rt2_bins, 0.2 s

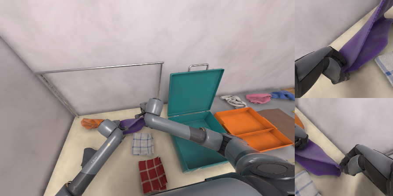R 514 -64 136, 0 0 -100, 98 18 0, 0, tips 15 40 124, 24 52 125, 6 52 126, -13 48 121. L 477 126 28, -13 -1 -99, -99 -4 13, 31, tips 16 -23 123, 26 -70 125, 6 -70 125, -15 -70 121. Base. Head -10 45. Camera 130 -14 682, 70 -12 -71, -17 -98 0

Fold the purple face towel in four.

0 128 128 128 128 128 128 255 128 128 128 128 128 128 128 128 128 128 128 128 128 128 128 128 124 128 188 128 126 128 128 130 128 128 130 128 129 131 128 128 128 128 128 128
